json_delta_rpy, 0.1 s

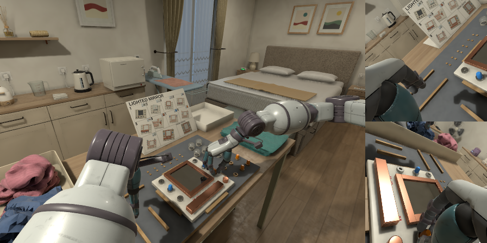R 614 -99 63, 4 4 -100, 65 76 6, 6, tips 22 43 153, 34 68 154, 9 71 154. L 648 277 172, 0 0 -100, -94 34 0, 119, tips 21 12 152, 30 -128 154, 6 -128 154. Base. Camera 259 440 599, 65 -62 -44, -68 -73 2

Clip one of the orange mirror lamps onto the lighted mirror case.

{"right": {"position": {"x": -0.9, "y": -1.4, "z": 10.5}, "grip": 0.06, "index": {"index_x": 0.3, "index_y": 1.3, "index_z": 0.1}, "middle": {"middle_x": 0.2, "middle_y": 1.1, "middle_z": -0.1}}}
